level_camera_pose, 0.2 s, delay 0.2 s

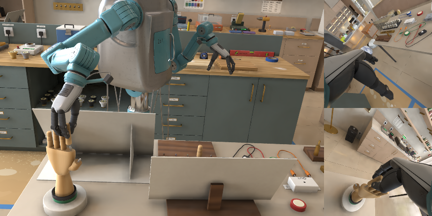R -251 412 760, -1 100 -1, -44 -1 -90, 7, tips 15 35 124, 24 58 126, 6 55 125. L 319 409 1488, 0 100 0, -92 0 38, 96, tips 15 12 123, 21 -106 124, 4 -106 125. Base. Camera 686, 2 39 92, 100 -5 0
R437603440499600499456499410007t500500500i500500500m500500500 L580602622500600500408500538096t500500500i500500500m500500500 B500500500

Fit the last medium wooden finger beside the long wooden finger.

R438606441499600497457497410000t501511496i498492497m500496498
